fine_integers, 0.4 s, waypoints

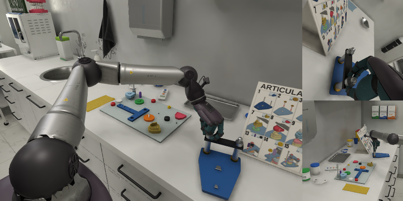R 558 -147 107, 0 0 -100, -9 -100 0, 19, tips 14 30 124, 24 64 125, 6 63 125, -10 42 56, -22 42 51. Base. Camera -3 -321 549, 68 56 -48, 63 -78 -1
55805,-14749,10740,31344,-1372,-64,1881,1424,2982,12363,2372,6406,12504,631,6321,12469,-1044,4231,5626,-2193,4228,5101,0,0,0

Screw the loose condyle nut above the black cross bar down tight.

55847,-14775,10830,31381,-703,-87,1730,1401,2916,12363,2369,6468,12505,630,6355,12466,-1033,4189,5574,-2119,4147,5143,5,13,-2
